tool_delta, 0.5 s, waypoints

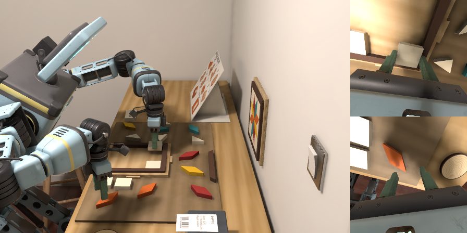R -240 701 1062, 1 100 0, 49 0 -87, 52. L -87 722 1446, -1 100 1, 3 0 100, 54. Base. Camera 1600, 0 39 92, 100 1 0

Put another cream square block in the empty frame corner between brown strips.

L498502513500500500492 B500500500
